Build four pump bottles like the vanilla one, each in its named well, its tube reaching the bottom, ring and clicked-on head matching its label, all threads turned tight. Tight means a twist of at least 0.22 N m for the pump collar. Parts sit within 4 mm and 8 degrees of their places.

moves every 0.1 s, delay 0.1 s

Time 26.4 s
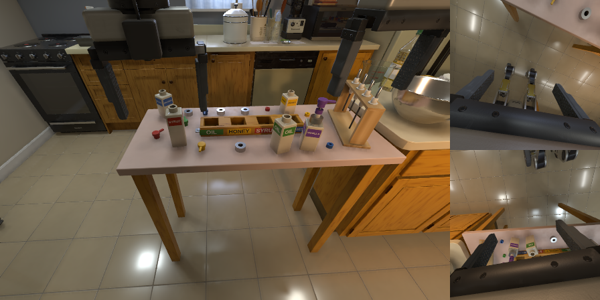C540 R555528318500600500402500479110e606488269 L475535313500600500598500520110e416491273

hold
B502500496
B508500486
B517500471
R501501501 B525499457
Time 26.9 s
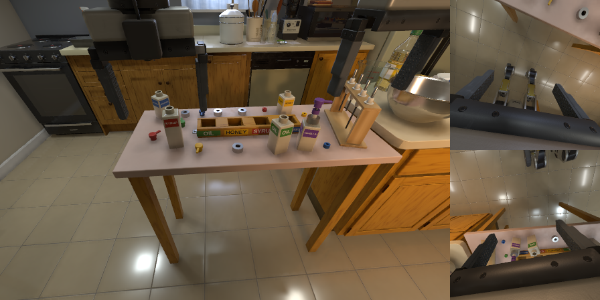C540 R555528318500600500402500479110e605488269 L475535313500600500598500520110e416491272

L501501502 B532498445
B537498436
R501500500 B541498430
B542497427
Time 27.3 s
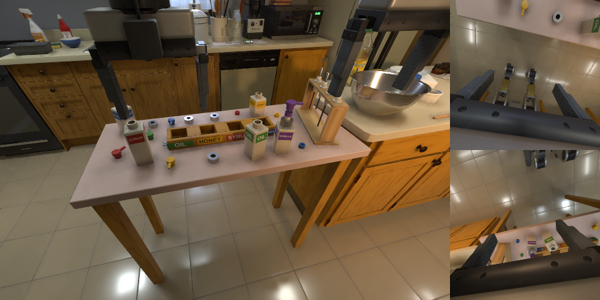C540 R555528318500600500402500479110e605488269 L475535313500600500598500520110e415491269

B542497427
B540497430
B537498435
B532498444
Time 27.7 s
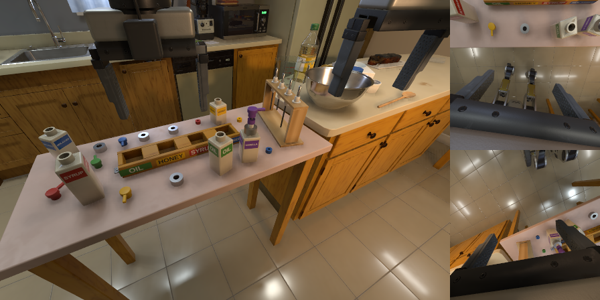C540 R555528318500600500402500479110e605488269 L475535313500600500598500520110e415491269

B525499456
B517499469
R499499499 B509500483
R499499500 L499499498 B506500496
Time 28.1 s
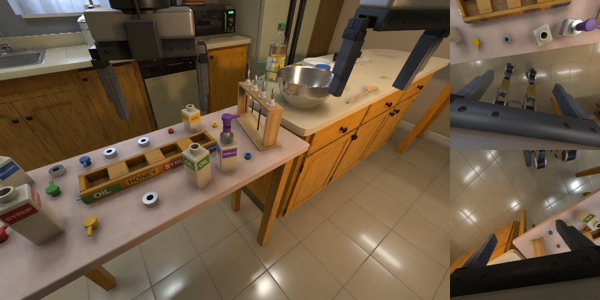C541 R555528318500600500402500479110e605488268 L475535313500600500598500520110e416491272

R499500500 B514500505
B529500509
B544500511
B553501513
